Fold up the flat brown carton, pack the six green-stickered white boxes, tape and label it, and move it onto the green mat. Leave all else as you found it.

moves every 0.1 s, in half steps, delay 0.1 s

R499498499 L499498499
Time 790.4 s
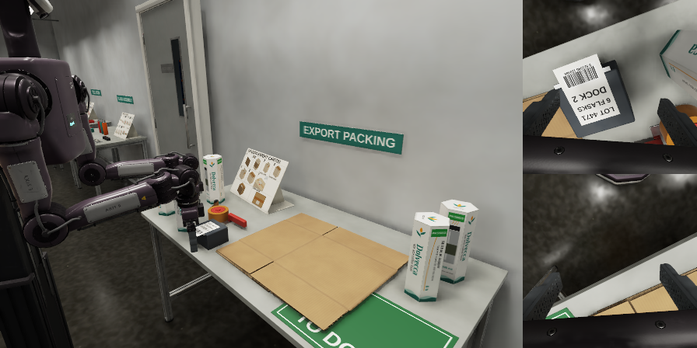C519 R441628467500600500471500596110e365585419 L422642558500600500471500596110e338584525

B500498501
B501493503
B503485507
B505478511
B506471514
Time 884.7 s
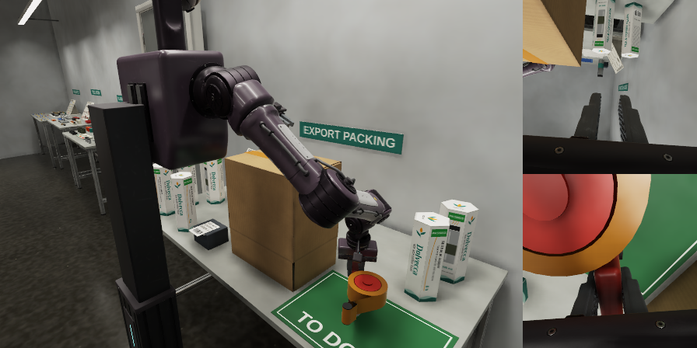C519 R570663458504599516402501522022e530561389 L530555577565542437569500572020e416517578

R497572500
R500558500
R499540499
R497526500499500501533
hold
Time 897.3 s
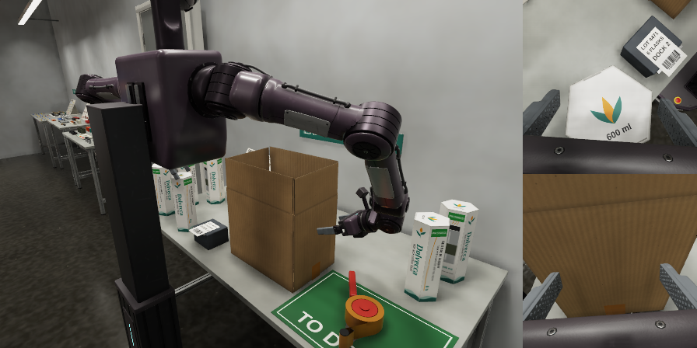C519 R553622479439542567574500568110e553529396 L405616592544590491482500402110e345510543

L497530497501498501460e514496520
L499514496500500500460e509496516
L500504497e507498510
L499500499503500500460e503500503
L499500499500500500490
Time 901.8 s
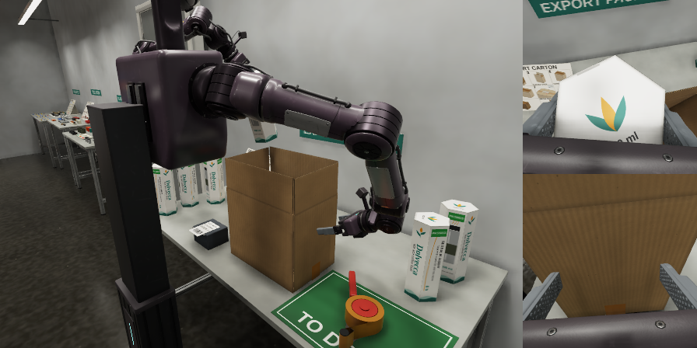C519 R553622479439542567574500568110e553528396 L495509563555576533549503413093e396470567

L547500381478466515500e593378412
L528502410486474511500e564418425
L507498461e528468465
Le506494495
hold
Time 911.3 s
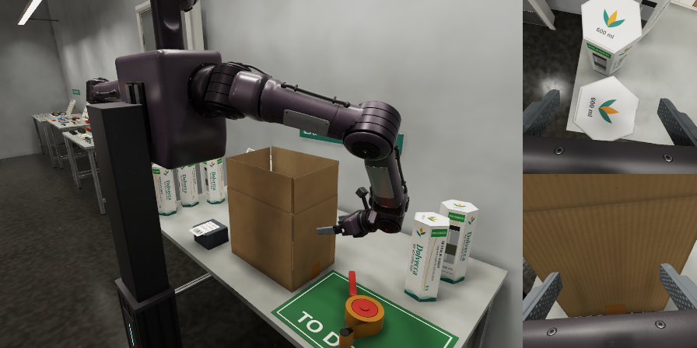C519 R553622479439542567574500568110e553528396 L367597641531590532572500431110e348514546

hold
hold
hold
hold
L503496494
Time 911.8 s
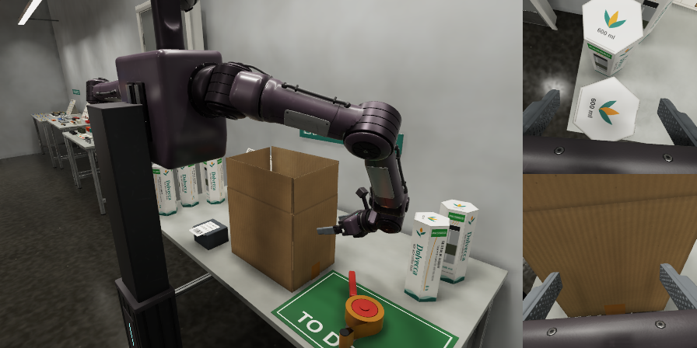C519 R553622479439542567574500568110e553528396 L367597641530590532572500431110e347514546

hold
L502498496
hold
hold
L499534496500508500500e511508514
L497570494500516500500
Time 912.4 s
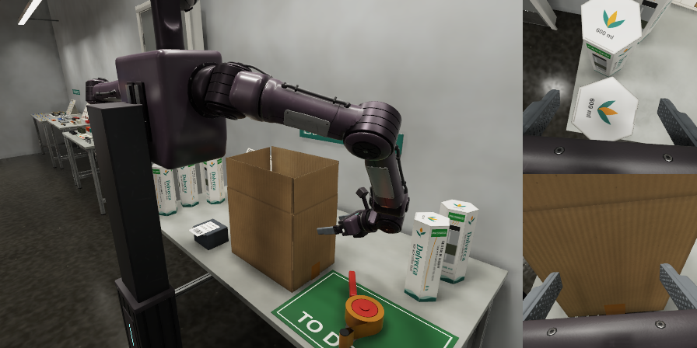C519 R553622479439542567574500568110e553528396 L368598641531590531572500431110e348514547

L496582498501518499500
L494578497501516501500
L496564496501510501500
L499546496500504500460e529492531
L500528494501500499460e521492522
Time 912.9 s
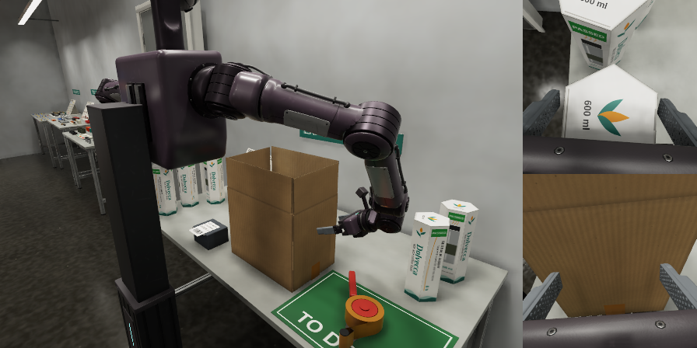C519 R553622479439542567574500568110e553528396 L367619641534590527562500422110e356514557

L500514492500500500460
hold
L500498497500500500460
L500498497500500500490
L500498497500500500490
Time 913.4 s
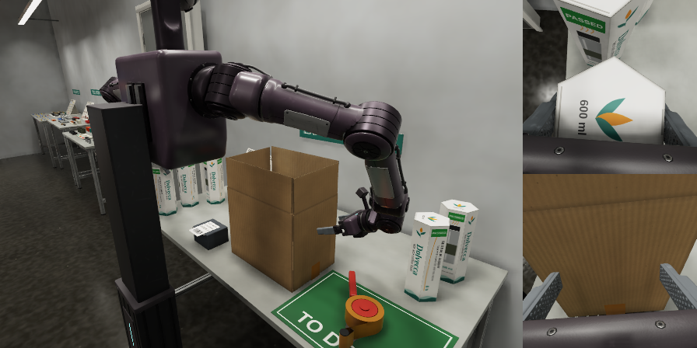C519 R553622479439542567574500568110e553528396 L367622640535590527562500422094e357513558

L500498497500500500490
hold
L500492497
L500480497
L500450497
L500428497503500500500e474484472
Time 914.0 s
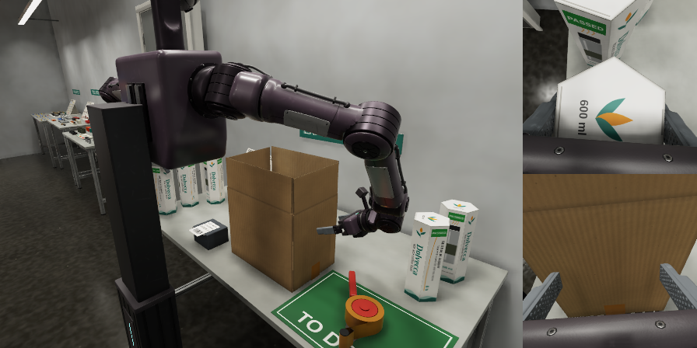C519 R553622479439543567574500568110e553528396 L367618640534590526562499422094e355513555

L500444497
L500476494
L501490499
L500494500
hold
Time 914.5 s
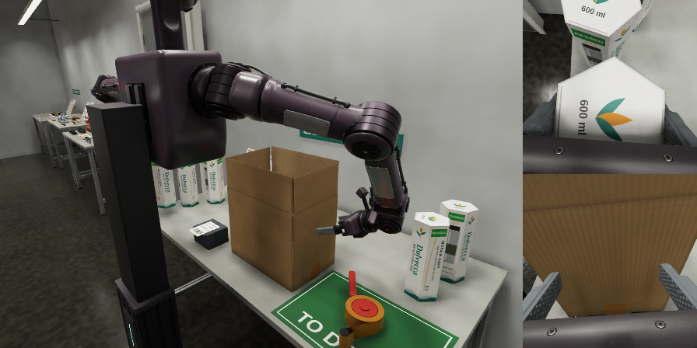C519 R553622479439542567574500568110e553528396 L367611640534590527562500422094e353511553

L505488490497500497500
L531454471489502488500
L559420449481504477500
L574404441477504472500
L575402440475504471500
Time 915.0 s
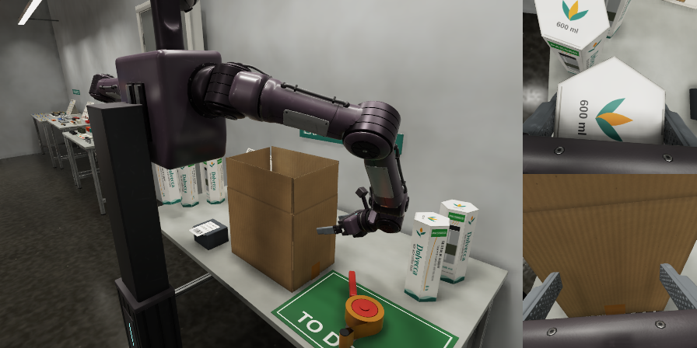C519 R553622479439542567574500568110e553528396 L377597632547587514559481422094e350509549

L577404441477504472500e490500490
L577406441478504474500e493502490
L578404443480504475500e490484487
L577406441480504475500e492468486
L578408437479504478500e491468484
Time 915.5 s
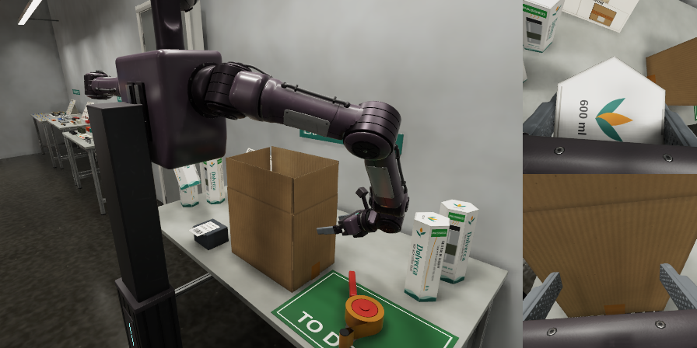C519 R553622479439542567574500568110e553529396 L398573617566575495549452427094e347505545

L580406439481502480500e486474480
L580410439482502481500e489486480
L580412439484502483500
L580414439485502484500
L581418437488502484500
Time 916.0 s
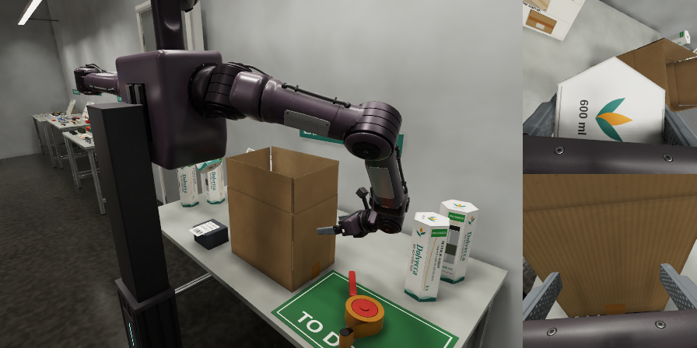C519 R553622479439542567574500568110e553528396 L420549602577562483538434435094e343503539

L583420436489502486500
L583422436489502488500
L584426435492500491500
L587428435493500493500e507528513
L585432433e515526524
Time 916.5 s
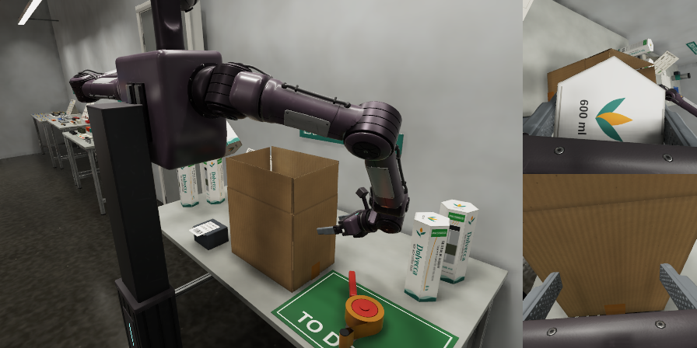C519 R553622479439542567574500568110e553528396 L444530585582553479532427440094e342510537

L585438433497500497500e519518532
L587442432501498499500e523508536
L588446430501498501500e534498551
L590450426504498504500e546488566
L590456426508498506500
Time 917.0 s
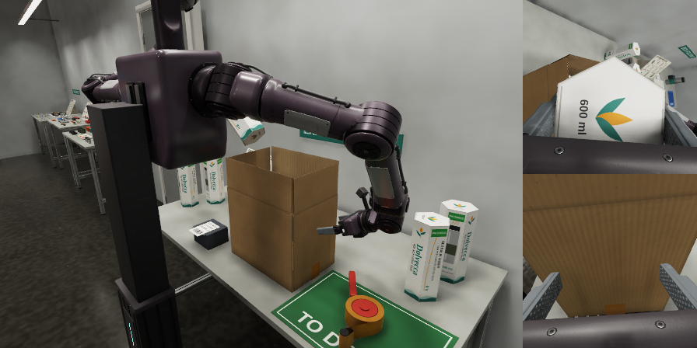C519 R553622479439542567574500568110e553528396 L468515567581556482536429439094e350511549

L590462426510498507500
L589466425510498510500
L589470422512496513500
L589476422514496515500e648426569
L589482419517496515500e650404540
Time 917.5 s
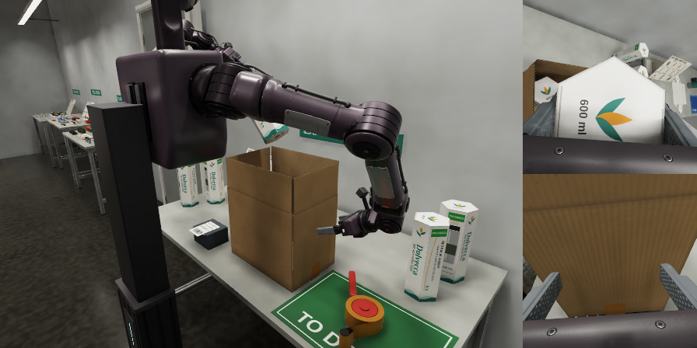C519 R553622479439542567574500568110e553528396 L493508548573568493547443432094e381497572

L586486416519496518500e644378504
L582492415521496522500e635358466
L579496417523496522500e625352426
L576500420525494523500e616360393
L573504423525494523500e616382369
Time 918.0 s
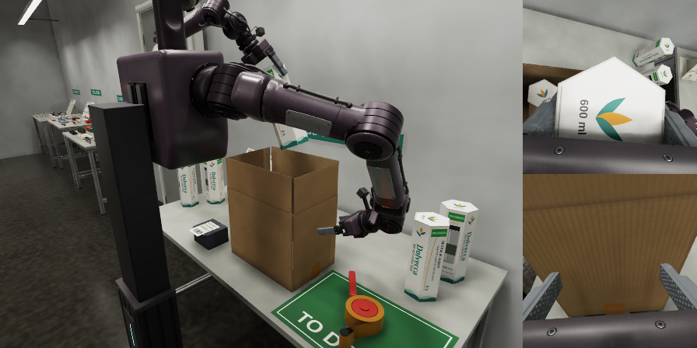C519 R554622479439542567574500568110e553528396 L517507526556582514560471426094e418459559

L570506428525494523500e617422365
L567510431525496523500e616454361
L545508452518498516500e580478389
L516500479510498505500e531492449
L494496500501500499500e507500490
